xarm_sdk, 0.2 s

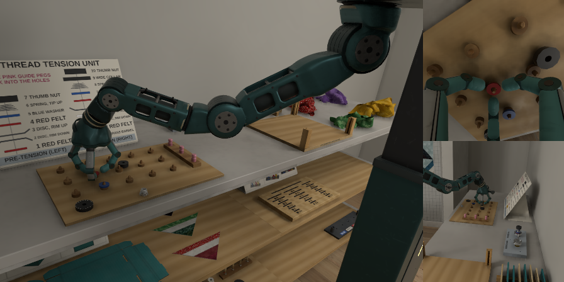R 467 480 14, 0 0 -100, -84 -54 0, 31, tips 0 -24 136, 21 12 136, -20 12 136. Base. Camera -267 725 431, 69 -62 -37, -63 -77 9
arm.set_servo_cartesian([466.6, 479.7, 14.1, 179.9, 0.1, -57.0])
arm.set_gripper_position(178)
arm.move_thumb(0.0, -24.0, 136.5)
arm.move_index(20.7, 11.9, 136.2)
arm.move_middle(-20.3, 11.7, 136.3)
base.move(0.0, 0.0, 0.0)

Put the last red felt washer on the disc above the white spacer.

arm.set_servo_cartesian([466.8, 479.7, 14.2, 180.0, 0.1, -57.0])
arm.set_gripper_position(147)
arm.move_thumb(0.0, -20.0, 136.5)
arm.move_index(17.7, 10.4, 136.2)
arm.move_middle(-17.3, 10.2, 136.3)
